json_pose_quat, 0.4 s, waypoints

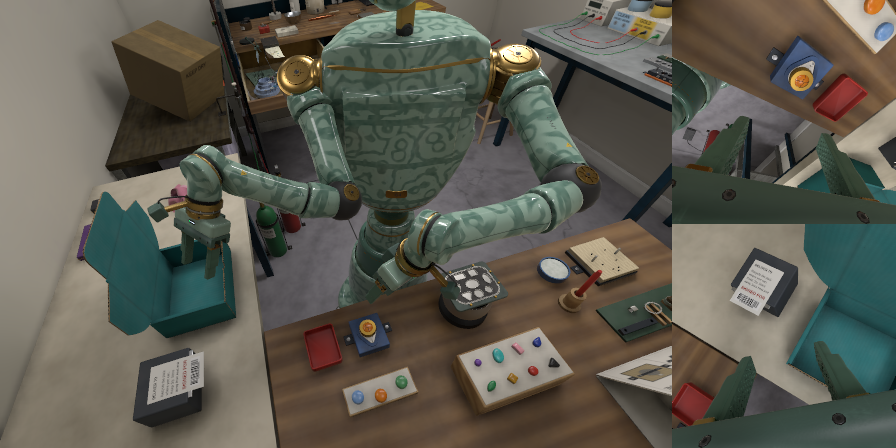R 462 -429 239, 44 -27 -85, -47 -88 4, 62. L 460 -37 168, -8 -36 -93, 68 -70 21, 71. Base. Camera 815 -60 769, -66 -12 -74, -9 99 -8
{"right": {"position": [0.462, -0.429, 0.239], "rotation": [0.083, 0.935, -0.228, 0.258], "gripper": 0.062}, "left": {"position": [0.460, -0.037, 0.168], "rotation": [0.154, 0.916, 0.356, -0.103], "gripper": 0.071}, "base": [0.000, 0.000, 0.000]}

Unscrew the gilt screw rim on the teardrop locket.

{"right": {"position": [0.526, -0.289, 0.196], "rotation": [0.019, 0.978, -0.104, 0.182], "gripper": 0.053}, "left": {"position": [0.487, -0.069, 0.105], "rotation": [0.020, 0.971, 0.240, -0.017], "gripper": 0.064}}
